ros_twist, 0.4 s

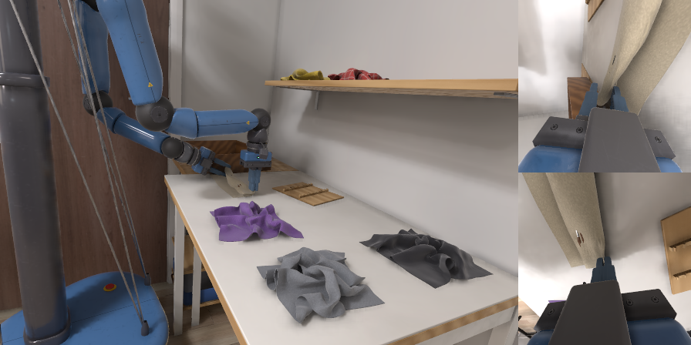R 490 -237 32, 0 0 -100, 99 -14 0, 2. L 495 -17 34, 91 -13 -39, -39 6 -92, 27. Base. Camera -46 -1047 336, 55 80 -25, 83 -54 8

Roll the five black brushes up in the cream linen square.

right_twist: {linear: {x: 0.000, y: 0.000, z: 0.000}, angular: {x: 0.00, y: 0.00, z: 0.00}}
right_gripper: {position: 0.000}
left_twist: {linear: {x: -0.006, y: 0.040, z: 0.000}, angular: {x: 0.00, y: 0.03, z: 0.02}}
left_gripper: {position: 0.027}
cmd_vel: {linear: {x: 0.000, y: 0.000}, angular: {z: 0.000}}
